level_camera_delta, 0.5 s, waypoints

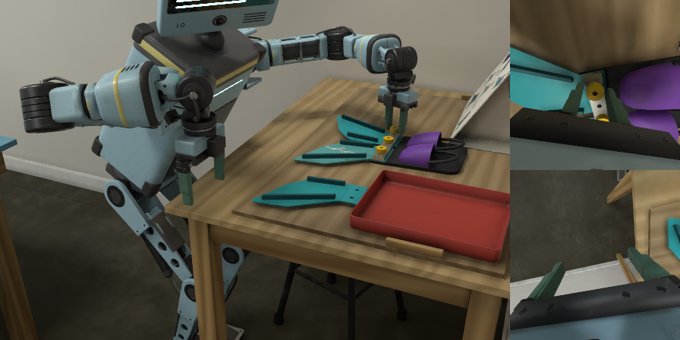R -119 534 1012, 0 100 0, 47 0 88, 110. L 405 646 1571, 0 100 -1, 61 -1 -79, 38. Base. Camera 703, -1 44 90, 100 3 0

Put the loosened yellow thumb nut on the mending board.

R500500500 L500500500501630498500 B500500500
